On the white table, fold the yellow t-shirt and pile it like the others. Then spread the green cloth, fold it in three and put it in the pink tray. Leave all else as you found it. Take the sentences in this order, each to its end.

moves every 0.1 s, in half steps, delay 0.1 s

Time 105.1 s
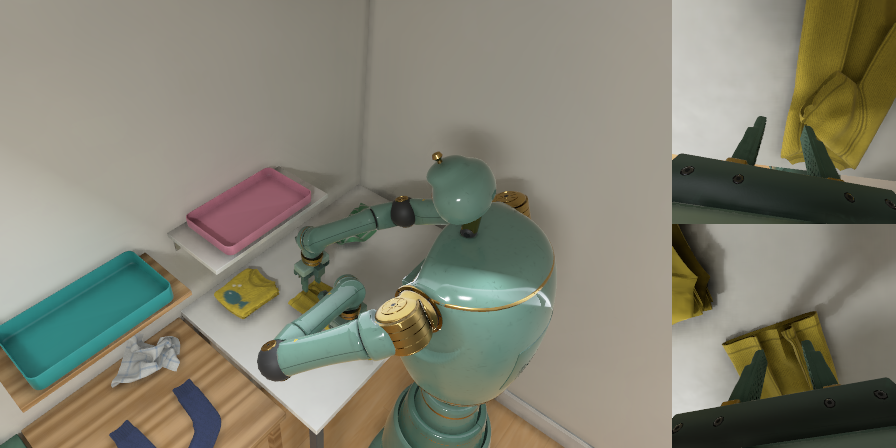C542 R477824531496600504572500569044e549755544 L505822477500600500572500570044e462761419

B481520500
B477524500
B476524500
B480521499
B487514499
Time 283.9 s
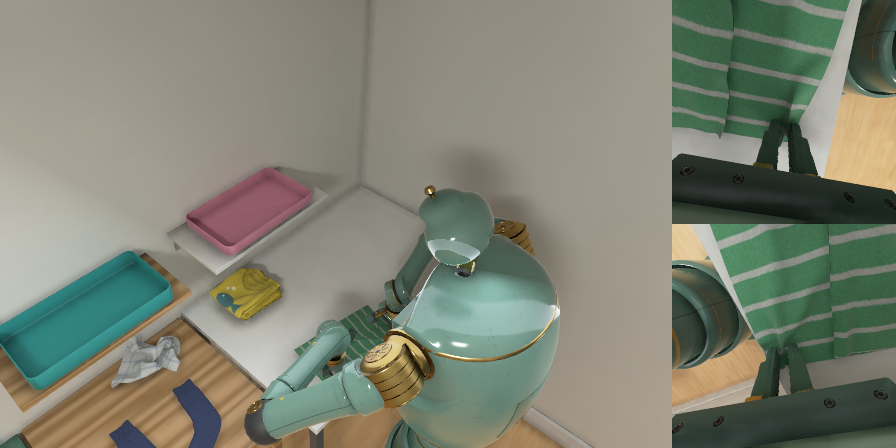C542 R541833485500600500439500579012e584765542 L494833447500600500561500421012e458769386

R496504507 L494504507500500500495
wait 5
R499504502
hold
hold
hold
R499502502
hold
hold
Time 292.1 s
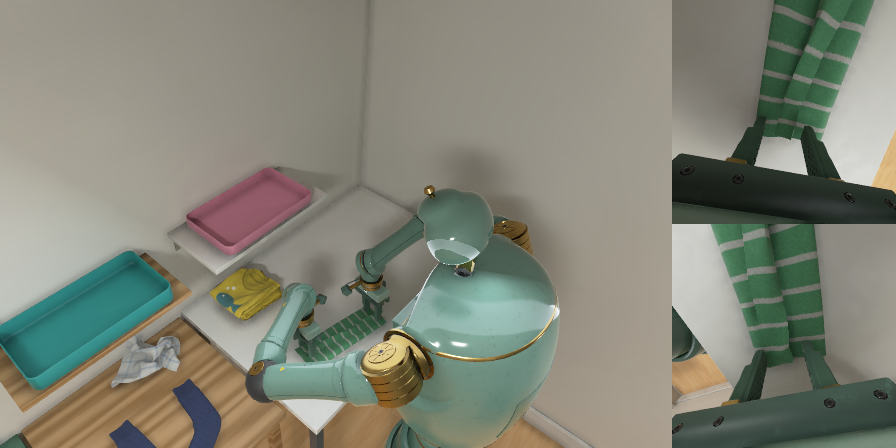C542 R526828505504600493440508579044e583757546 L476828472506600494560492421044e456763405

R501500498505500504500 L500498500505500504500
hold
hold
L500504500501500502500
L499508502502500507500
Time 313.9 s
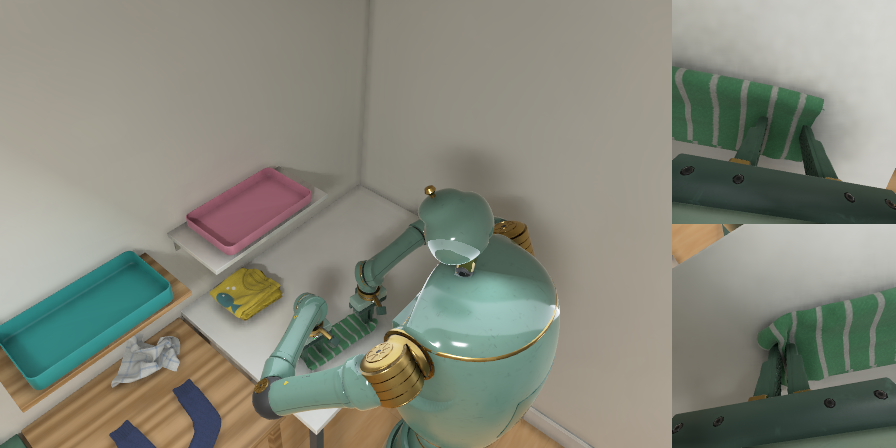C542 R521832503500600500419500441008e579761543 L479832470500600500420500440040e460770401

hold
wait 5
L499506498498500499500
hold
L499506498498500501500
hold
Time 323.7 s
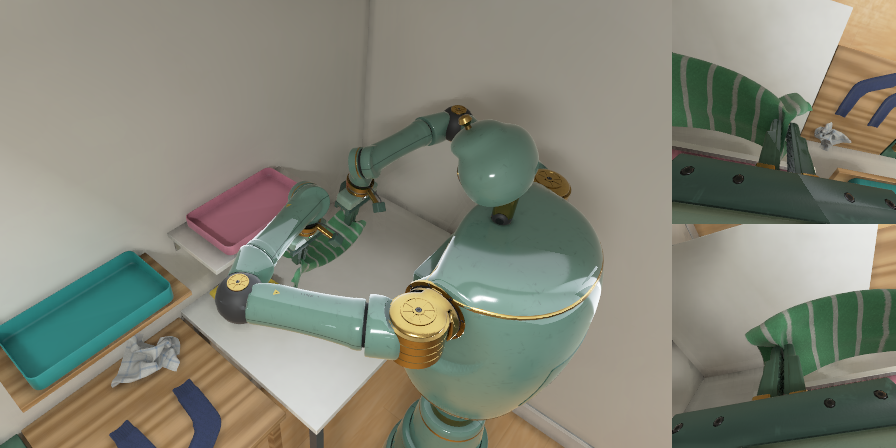C542 R505734510485598513433500425003e574677542 L472735474485598513434499425009e452683401

B510500500
B515500500
R499500502499500498500 B519500500
R499500502 B522500500
B523500501
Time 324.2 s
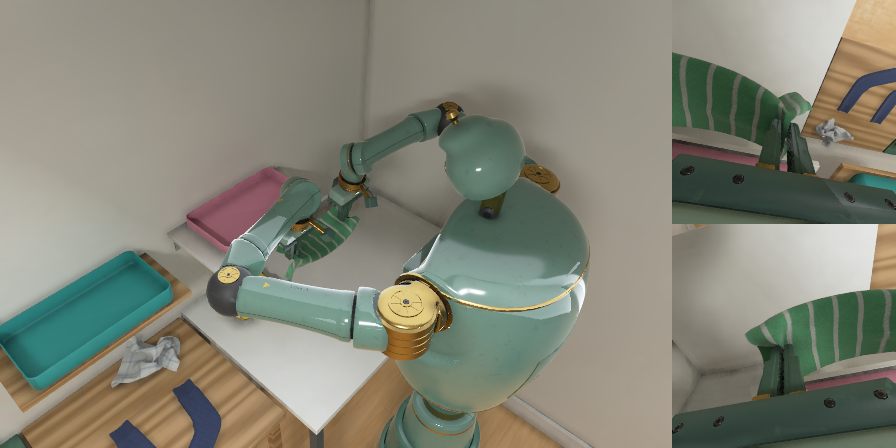C542 R500734514485598513433500425003e569677546 L468735478485598513434499425009e448683405

B521500501
L502498499 B518500500
B514500500
B509500500
hold
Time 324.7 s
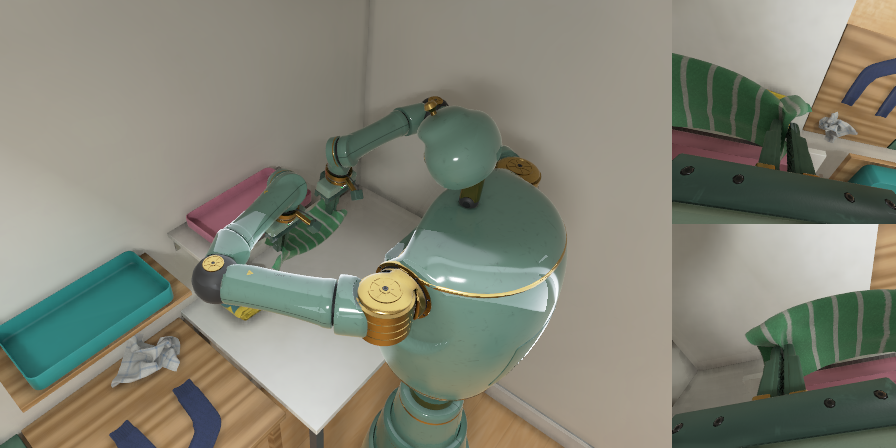C542 R492734522486598513433500425003e561677553 L459735485485598513434499425009e440683412

hold
hold
hold
hold
hold
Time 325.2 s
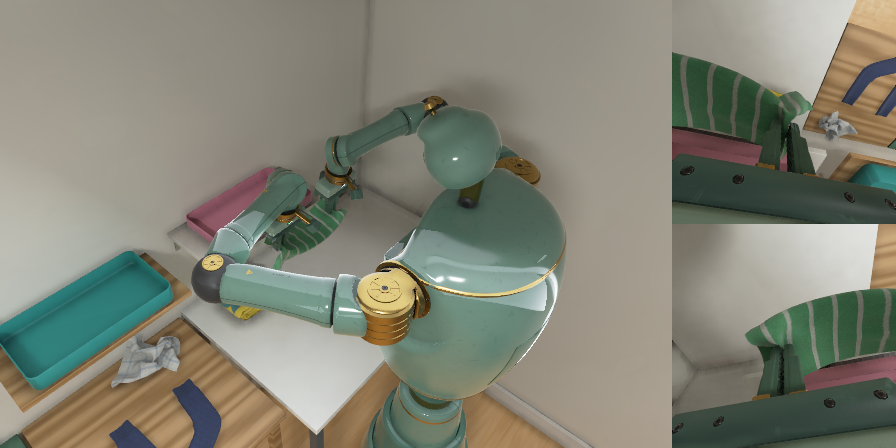C542 R492734522486598513433500425003e561677553 L459734486485598513434499425009e439683412

hold
hold
hold
hold
R500496500 L500496500
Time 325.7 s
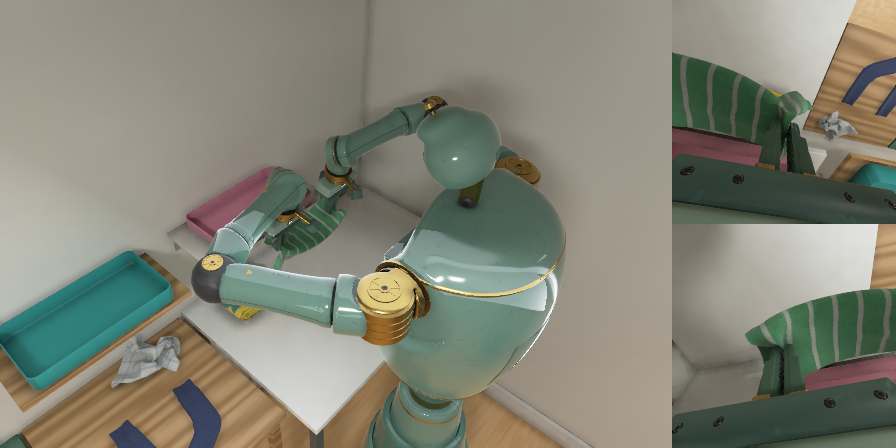C542 R492734522486598513433500425003e561677553 L459734486485598513434499425009e439683412

R497478503501500502500 L497478503502500501500
R494458507503500503500 L494458507503500503500
R491450508503500503500 L490448507503500503500
R487452511503500503500 L487450509503500503500
R484456512503500503500 L486456513503500503500
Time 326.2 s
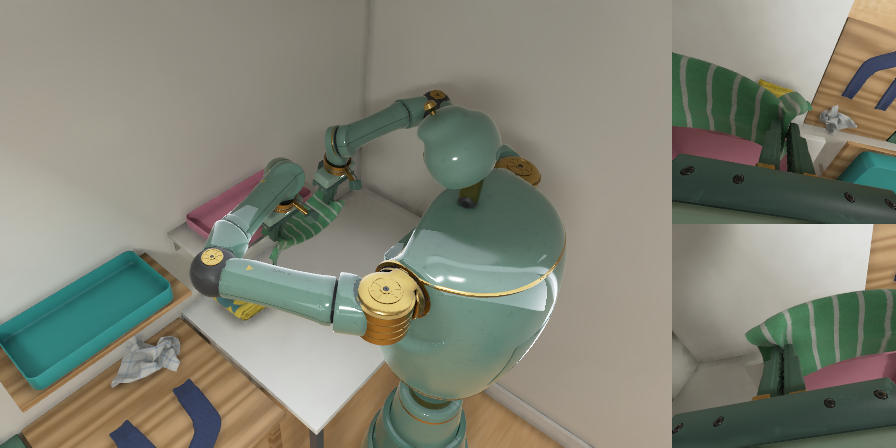C542 R490726524483598515433500425003e561673553 L457726487483597515434500425009e439678412

R483460514503500503500 L483460514503500505500
R483464516505500506500 L483462514503502505500
R483466516 L483464516503502503500
R480468517505500506500 L480470517503500503500
R478472519 L476472520505500506500
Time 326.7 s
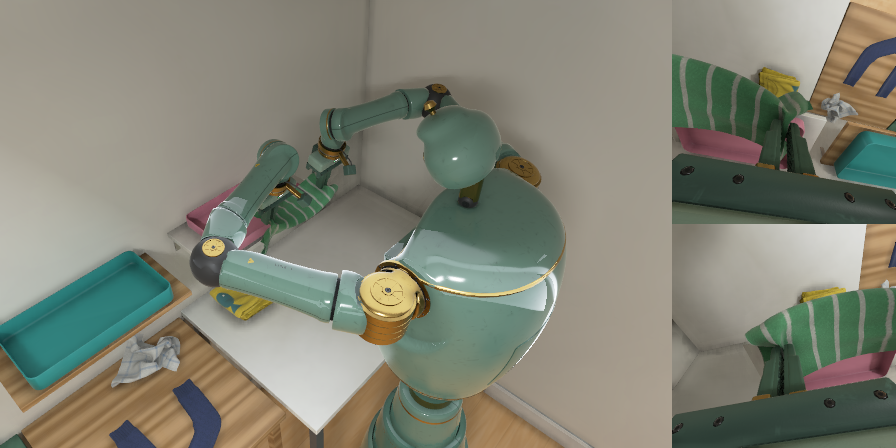C542 R485716528480596518433500426003e560668552 L453716491480596518433500426009e440673414

R474474524505500504500 L472472523505500506500
R472474525505500506500 L472474525505500506500
R469476527505500506500 L469476527505500506500
R468478526505500506500 L469480527505500506500
R467484528505500506500 L467486528505500506500
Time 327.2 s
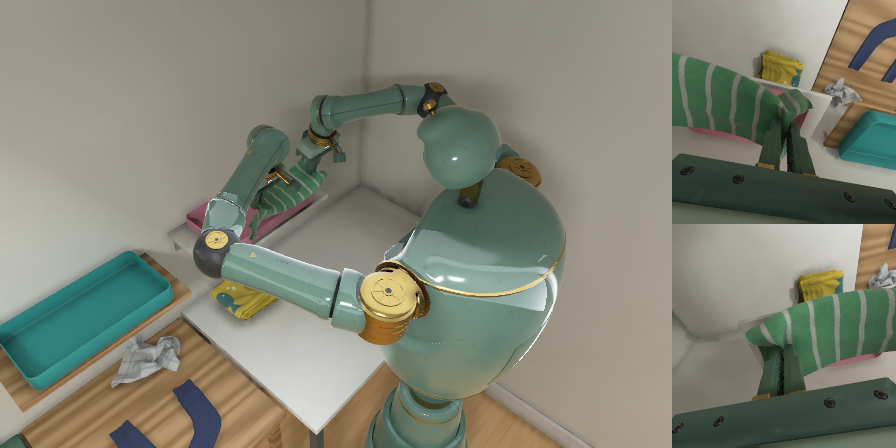C542 R478709535476595521433500426003e557666550 L445709498476595521433500426009e441671417

R467490528505498506500 L467492528505500506500
R466496530505498506500 L466494530505498506500
R465500529505500506500 L465498529505498504500
R464500531505500506500 L464500531505500506500
R461500533505500506500 L461502533505500506500
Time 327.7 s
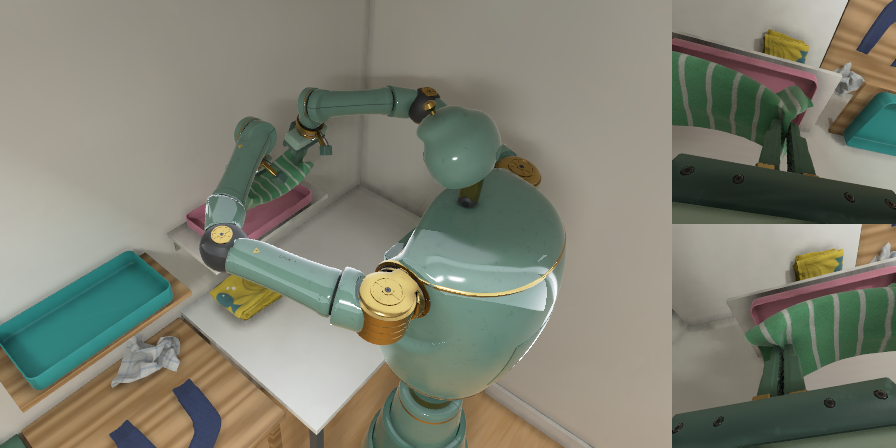C542 R468707543473593525433500425003e553668547 L435707506473593524434500425009e443672422

R461502533505500506500 L461502533505500506500
R463504533505500506500 L463502533505500506500
R466504532505500506500 L466504530505500506500
R467504528 L469504529
R470506525503500503500 L470508525503500503500
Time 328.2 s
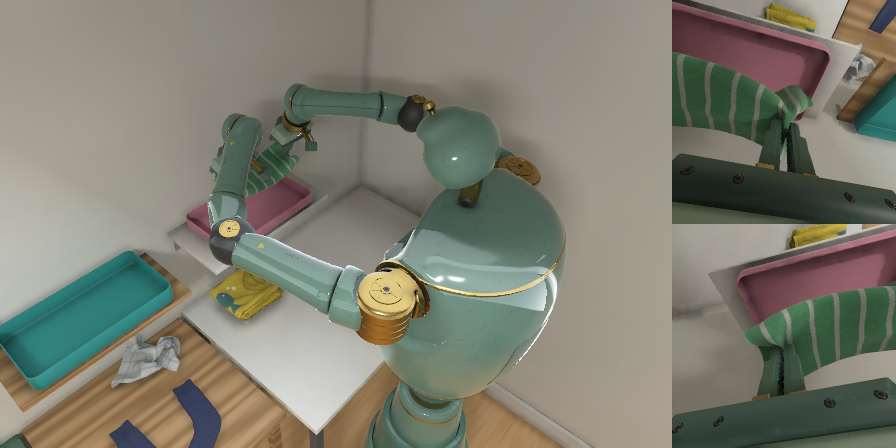C542 R459708551469591527433500425003e546671543 L426708514469591527434500425009e446675429

R473510521 L474512524
R477516521501500502500 L477516521
R479522521501500502500 L478522519501500502500
R479526517 L480526519
R481526515501500502500 L483524516
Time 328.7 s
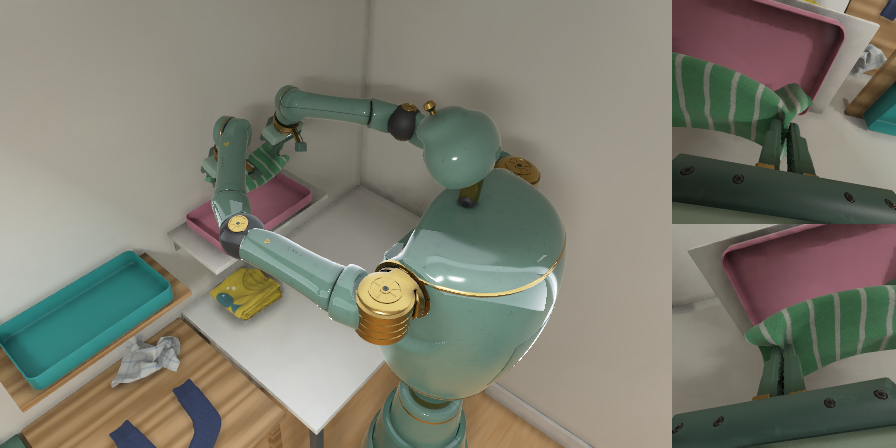C542 R451713558468590529433500426003e540674538 L418713521468590528434500425009e449678436

R489516509 L490516507
hold
L502498499
hold
hold
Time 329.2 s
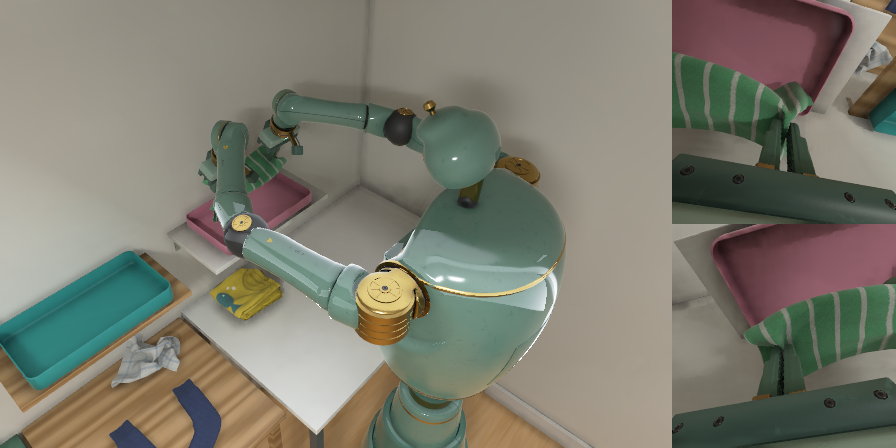C542 R449716560467590529433500425003e538676536 L416716523467590528434500425009e451680438

hold
R494508505 L496508507
R491516508 L493516510502502501500
R491520508 L493518510
R496520505 L494518507
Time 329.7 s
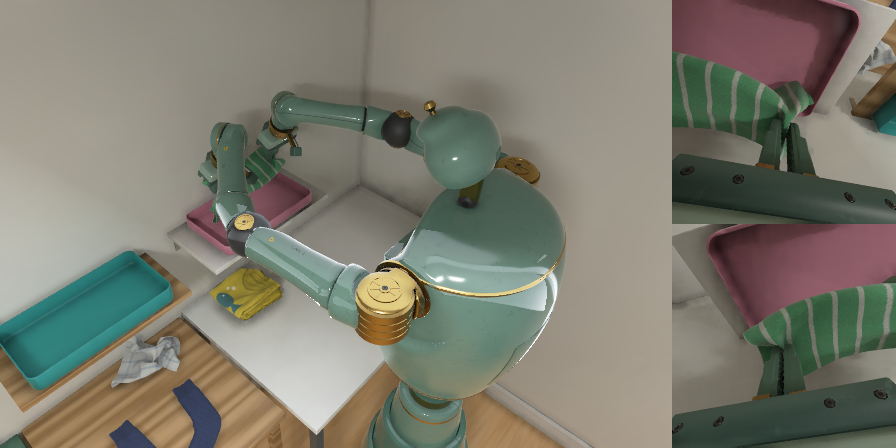C542 R448718561468590529433500425003e537677534 L415718524468590529433500426009e452681440

R502516501501500498500 L500516500500500500500
R506514495499500498500 L506514495498500499500
R509514490 L510514493499500498500
R513514491499500498500 L511514491499500498500
R513516489 L512514489499500498500
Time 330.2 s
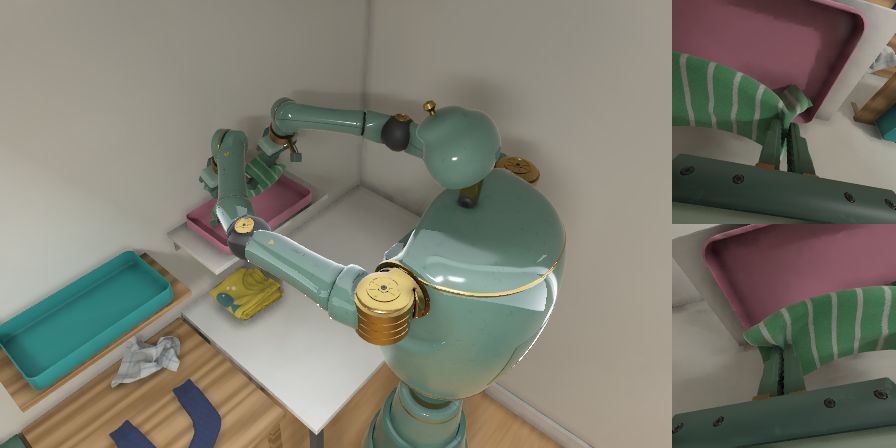C542 R448723561468591528433500426003e537680534 L415723525468590529433500426009e452683440

R514516487497500497500 L514516487499500498500
R513516489 L514516487497500497500
R513516489499498498500 L514516487497500497500
R514516487497500497500 L514518487
R514518487497500497500 L514518487499500498500
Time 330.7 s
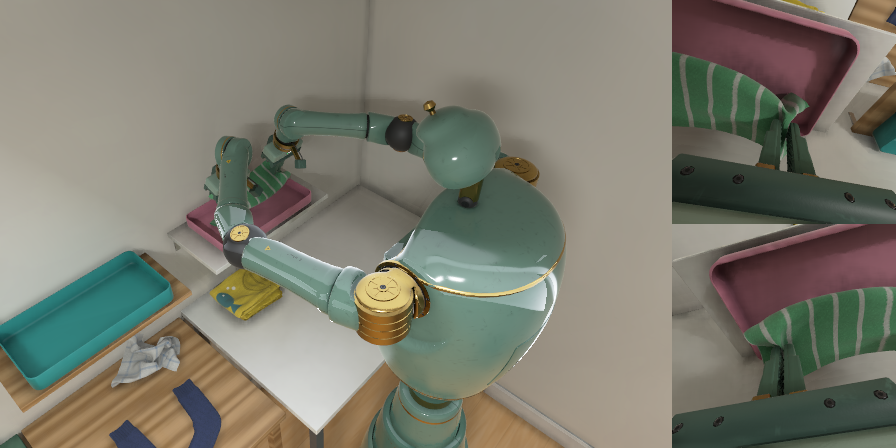C542 R451727558470592527434500425003e540682538 L419727522470592527433500426009e450686437

R514518487497500497500e510502509 L514518487497500497500
R514518487 L512518489497500497500
R514518487497500497500 L513518489497500497500
R514520487 L514520487497500495500
R513518489497500497500 L514520487497500495500
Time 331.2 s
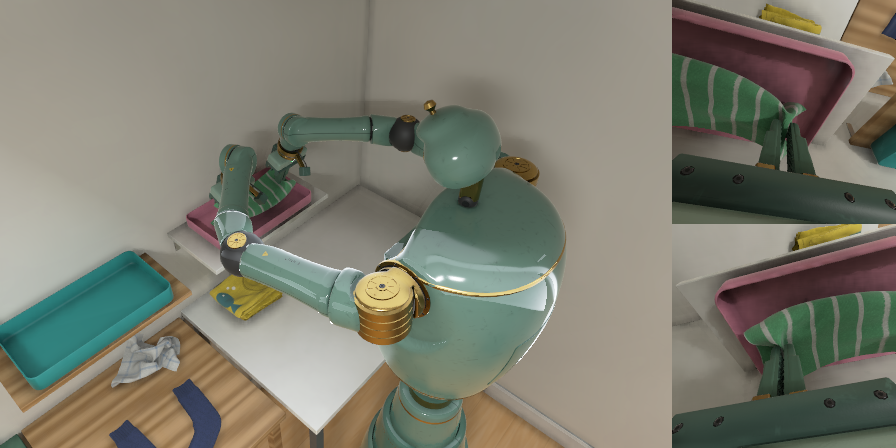C542 R455733554473593524433500425003e542684540 L423733518473593525433500426009e448688434

R513518489497500495500 L512518489497500497500
R511518491497500495500 L509518490497500497500
R506518493497500497500 L508518494497500497500
R504520495497498497500 L505518497
R501520498 L502520499499500498500
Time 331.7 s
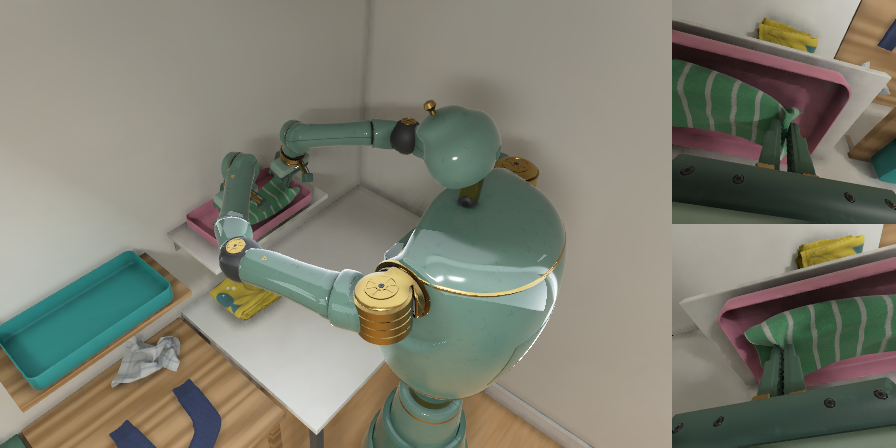C542 R458739552476595522433500425003e543687541 L425738516476595522433500426009e448691432

R500518500498500499500 L500520500499500498500
R500518500 L499518502
R499518502 L498518501
R496516505 L497516503
R492516506 L494516507
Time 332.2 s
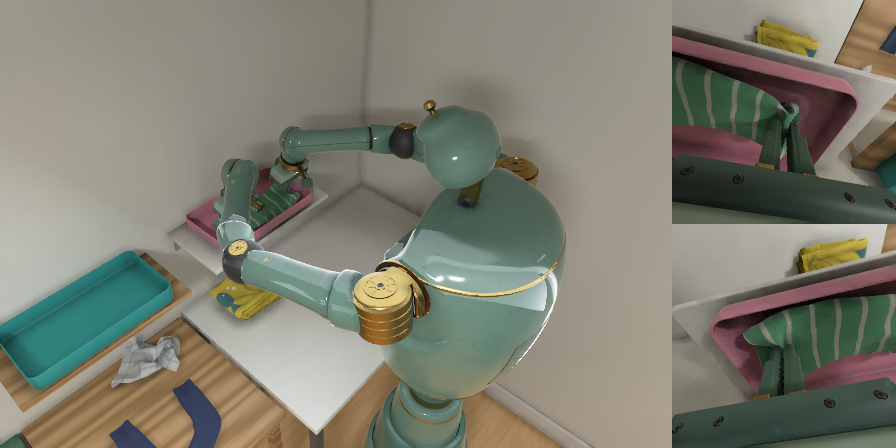C542 R457744553477595520434500425003e542690540 L424744516477595521433500426009e449694433

R492516506502500501500 L491516508501500502500
R489516509 L487516509
R487512511501500502500 L488512511501500502500
R492508506501500502500 L494508507
R499502504 L498502501
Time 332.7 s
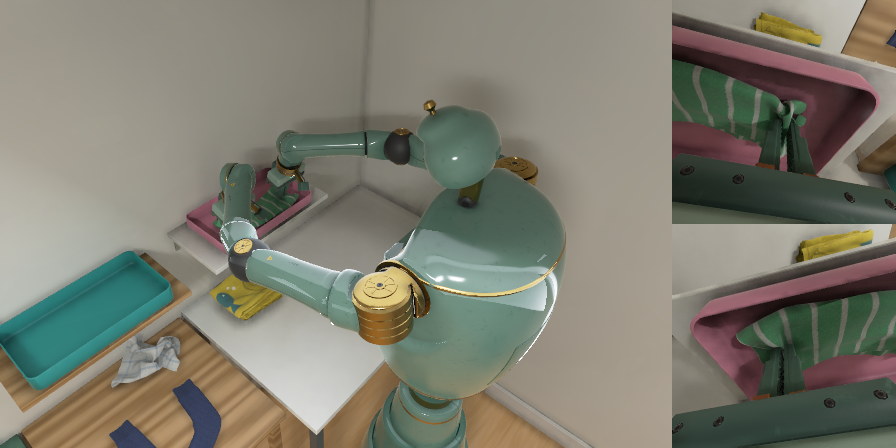C542 R454748555476595521433500425003e539692536 L422748519476595522433500426009e451696437

hold
hold
R504500495500504500500 L499500502500504500500
R507502491500508500500 L497502503500508500500
R509502492500510500500 L497502503501510498500
R509502492498510499500 L498502501501510498500
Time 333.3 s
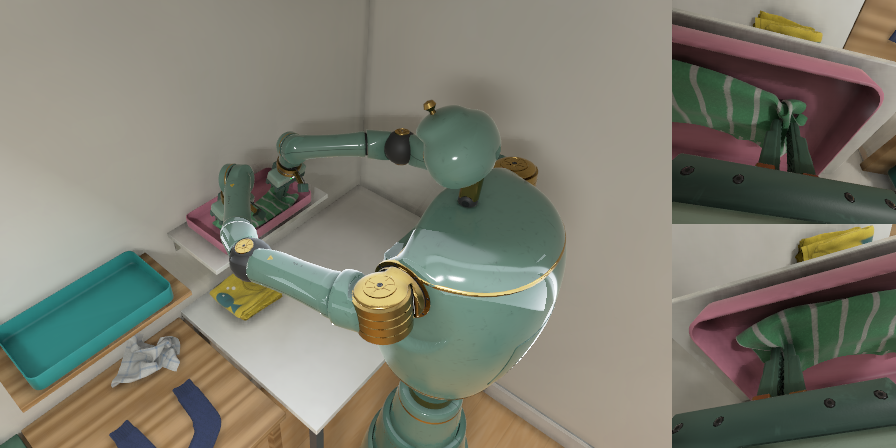C542 R455748555476595522431500427003e540692537 L421749520476595522431500428009e452696437

R509502490499510498500 L496502501500510500500
R509502490501510498500 L495502503498510499500
R504502493500506500500
hold
hold
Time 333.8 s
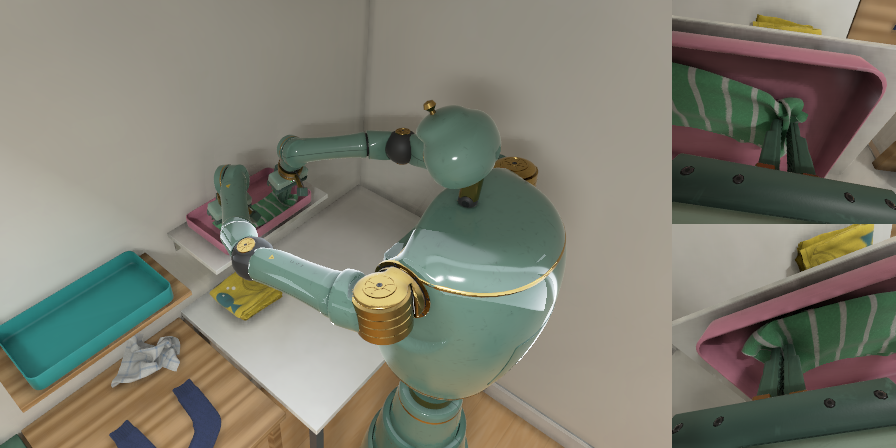C542 R457749553479595524425500433003e540692538 L420749520480595524425501434009e453696438

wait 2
L501500498
L501502498
R502502499 L501504498
L500504500
hold
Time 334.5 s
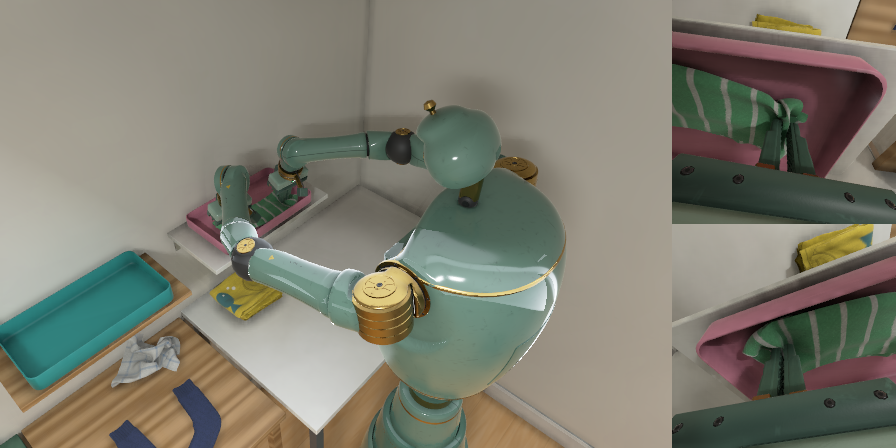C542 R457749553479595524425500434003e540692538 L420750520480595524425500434009e452696438

R500500500 L502504501
R500502500
hold
hold
R500502500500500500514 L500502500500500500514
R502502501500500500505 L499502498500500500503
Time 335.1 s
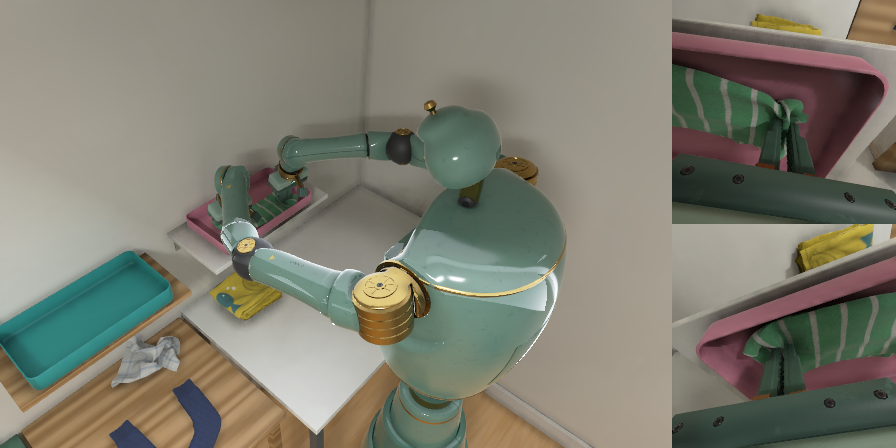C542 R457750553479595524425500434003e540693538 L420750520479595524425500434009e453697438

R501500502500500500494 L499502498500500500494
R503498503 L497502495
R503500503500500500505 L497502495500500500505
R505502504 L495502494
R505502504500500500505 L495502496500500500505
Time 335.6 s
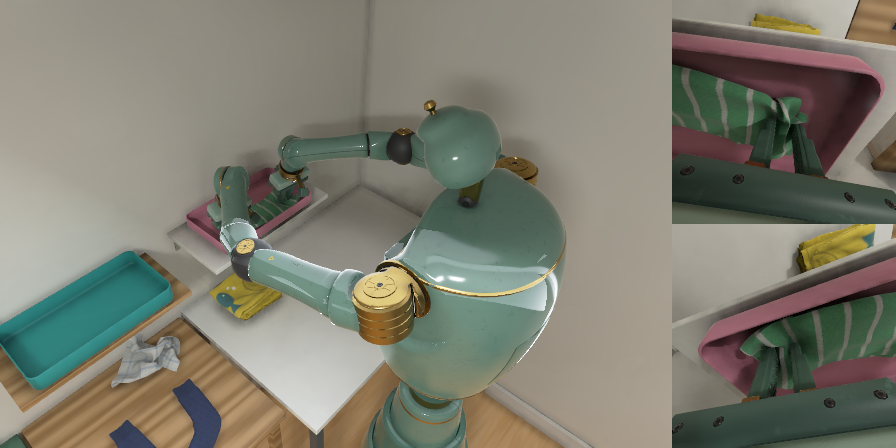C542 R457750553479595524425500434017e541693538 L419750520479595524425500434022e452697438

R505502504 L495502494
R505502504500500500505 L497502495500500500505
R505502504 L495502494
R505502504500500500505 L495502496500500500504
R505502506 L495502496
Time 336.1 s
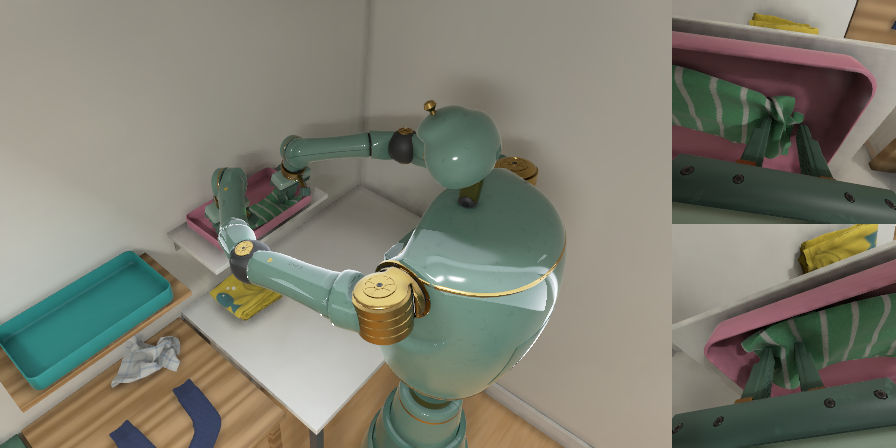C542 R459750554479595524425500433026e542693539 L418750519480595524425501434033e452697437

R505502506501502498505 L495502496500502500505
R505502506 L495502494
R503502503500500500500 L495502494
R503502503
hold
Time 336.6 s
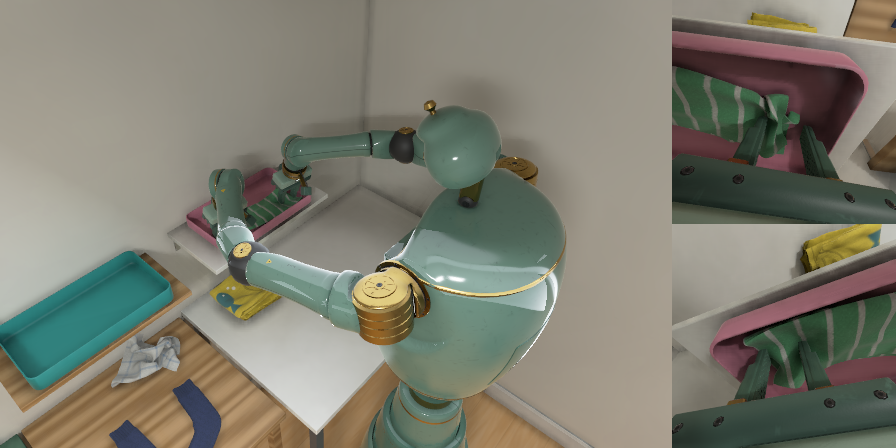C542 R459750555479595524425500434036e543693540 L417750518480595525425501434042e451697436

hold
hold
L500492500498500501500
L498486499497498503494
L500480506498500501500
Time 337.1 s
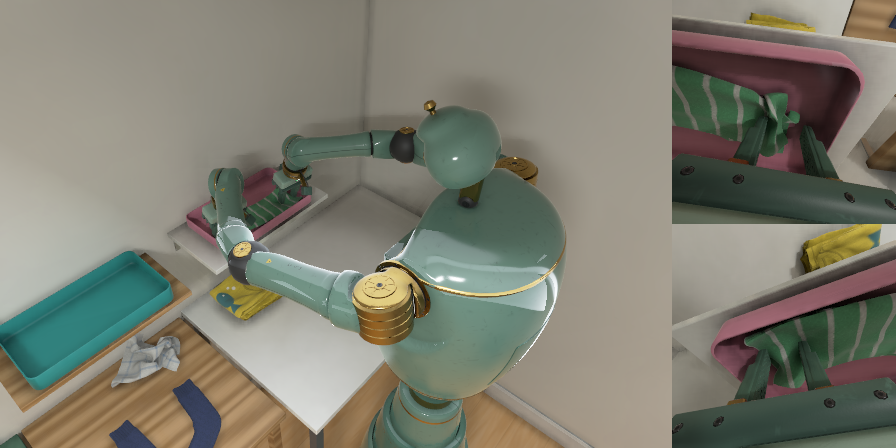C542 R460750555479595524425500434036e543693540 L417749518480595524425500434042e451697436

L504478514501502498485
L508486517503502497500
L510496517503500497496
L506504514503500497500
L505510512
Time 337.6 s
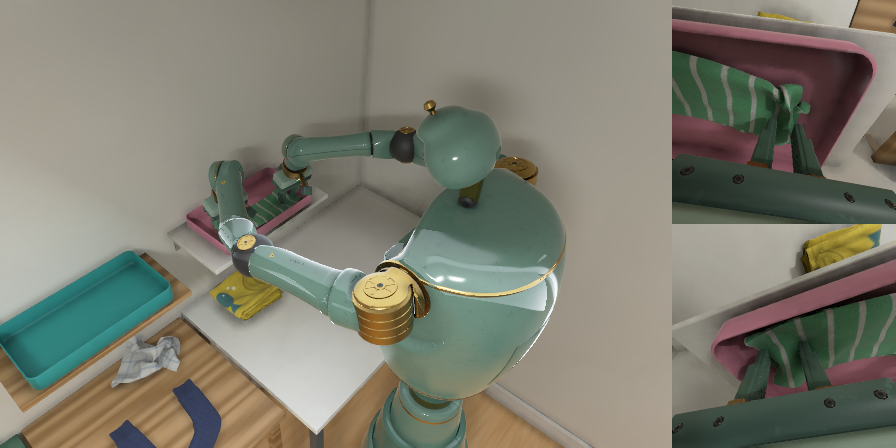C542 R460750555479595524425500434036e543693540 L418746521481595525425503434019e453695439

L503516505
L502518501
hold
hold
hold
